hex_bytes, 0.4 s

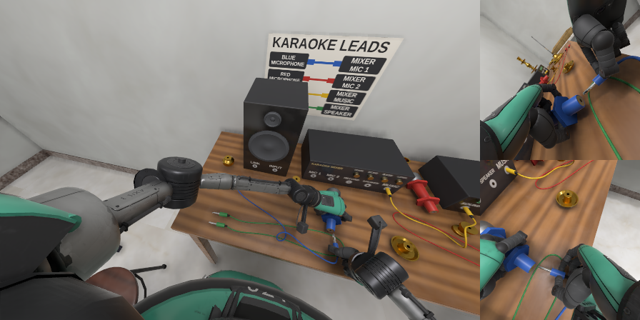R 293 573 126, -32 82 47, 87 45 -19, 3, tips 18 33 107, 19 57 108, 6 45 63, -10 43 56, -22 42 51. L 324 570 241, 37 92 12, -91 34 24, 13, tips 18 -28 107, 26 -67 107, 6 -45 63, -10 -43 56, -22 -42 51. Base. Head 14 45. Camera 594, -1 74 67, 100 1 0

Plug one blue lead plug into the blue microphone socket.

7CF7AA81C79985E8E2FFF800800800800800800800800800800800800800800800800800800800800800FFF8107FF7FF800800800800800800800800800800800800800800800800800
